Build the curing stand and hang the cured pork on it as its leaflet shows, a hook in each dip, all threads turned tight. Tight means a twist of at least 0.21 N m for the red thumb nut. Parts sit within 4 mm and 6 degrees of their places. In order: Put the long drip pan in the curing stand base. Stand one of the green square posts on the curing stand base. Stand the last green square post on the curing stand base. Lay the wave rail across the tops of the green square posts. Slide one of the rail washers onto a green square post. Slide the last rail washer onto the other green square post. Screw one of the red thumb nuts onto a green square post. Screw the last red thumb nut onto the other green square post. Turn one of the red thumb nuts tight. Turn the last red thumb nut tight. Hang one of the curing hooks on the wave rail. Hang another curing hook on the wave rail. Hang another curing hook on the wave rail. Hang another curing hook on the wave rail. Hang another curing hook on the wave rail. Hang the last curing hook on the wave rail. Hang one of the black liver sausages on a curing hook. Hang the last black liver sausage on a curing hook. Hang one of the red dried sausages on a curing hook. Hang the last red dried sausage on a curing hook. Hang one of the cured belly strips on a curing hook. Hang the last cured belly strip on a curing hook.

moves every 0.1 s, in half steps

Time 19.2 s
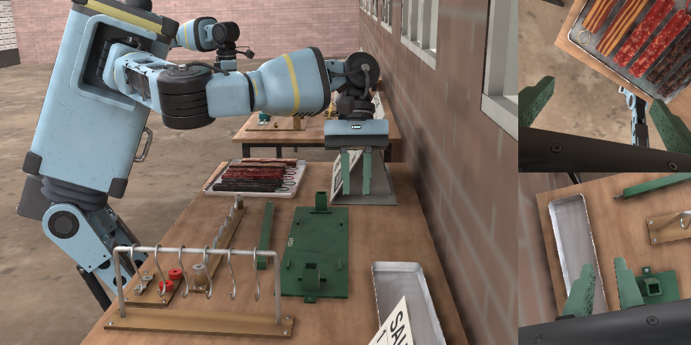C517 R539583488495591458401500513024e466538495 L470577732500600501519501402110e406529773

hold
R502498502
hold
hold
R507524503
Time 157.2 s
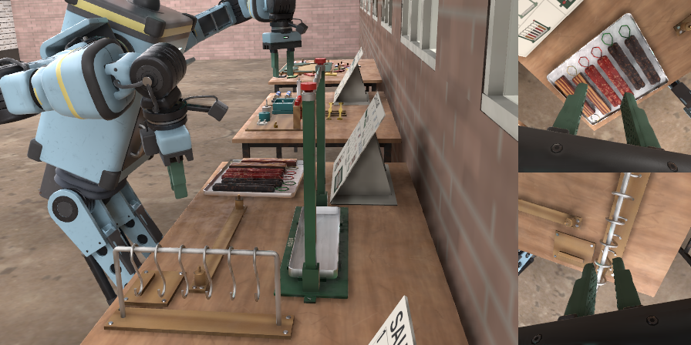C517 R461578479504597522536520409020e389534495 L515555689501600499415500448040e481504757

R467528499504462491500 L486534542500462500500
R467526499504464491500 L485534540500462500500
R466526498502464492500 L485536540500462500500
R467520497501464490500 L485534540500462500500
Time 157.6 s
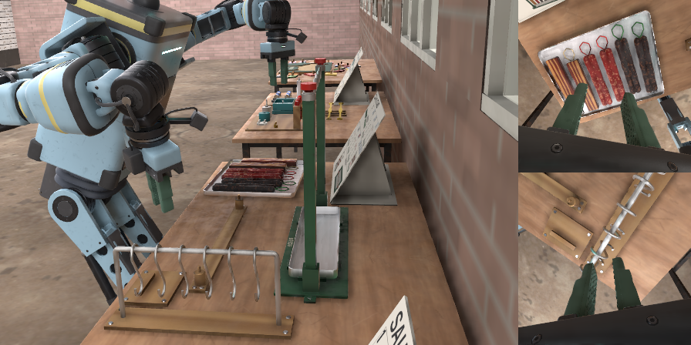C517 R454583479503597525561518423020e383537497 L512563698501600499433500426040e475509764

R469518496503464489500 L486534542500460500500
R469516496503464489500 L486534542500462500500
R469514496503464489500 L485534540500462500500
R469512496503464489500e480520510 L486534539500462500500
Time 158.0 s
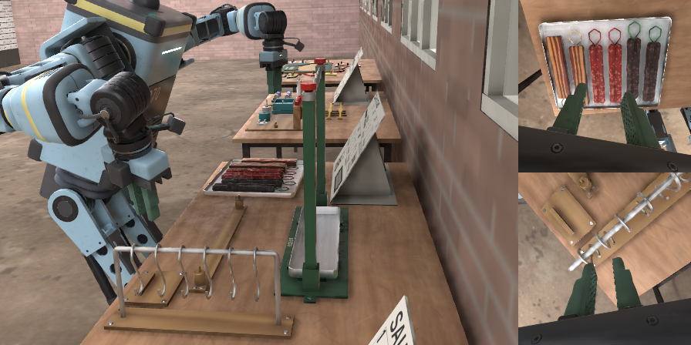C517 R447586478504596528581513443020e377540499 L509570706501600499458500409040e468515771

R470512493502464487500e482518509 L486534539501462502500
R470512493502464487500e482514509 L485532537501464502500
R470512493503464489500 L489526532502470499500
R471514494503464489500 L491520524500478500500
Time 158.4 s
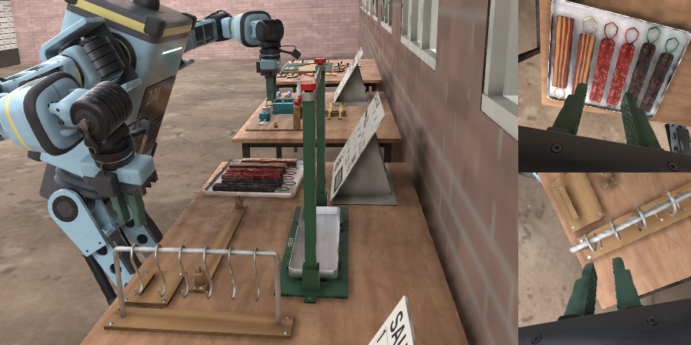C517 R440589477504595531594506467020e373543501 L506577714500600500481500402040e462520776

R472530501502466487500 L496512512500488500500
R477544509502470487500
R488552515502480492500
R496552517e493516507
